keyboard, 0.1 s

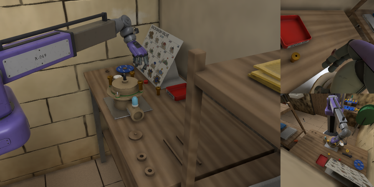R -21 517 1211, -8 100 5, 74 9 -66, 37, tips 15 21 122, 23 73 123, 6 74 122, -8 31 78, -18 32 70. Base. Camera 694, -2 49 87, 100 4 0

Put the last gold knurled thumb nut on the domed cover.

> d8 f3 w2 q9
